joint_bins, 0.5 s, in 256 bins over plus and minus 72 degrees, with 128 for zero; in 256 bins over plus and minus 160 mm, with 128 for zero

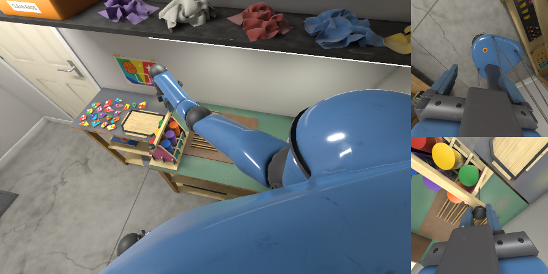R joints -8 56 43 0 -99 -90, 714 -127 1109, 0 0 -100, 99 14 0, 30. L joints 3 -42 122 0 -80 0, 171 220 885, 0 0 -100, 5 -100 0, 94. Torso joints 829. Base. Head -28 58. Camera 90 -32 1741, 47 -25 -85, -47 -88 0

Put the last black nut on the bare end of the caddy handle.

128 128 128 128 128 230 1 128 128 128 128 128 128 255 128 128 128 128 128 128
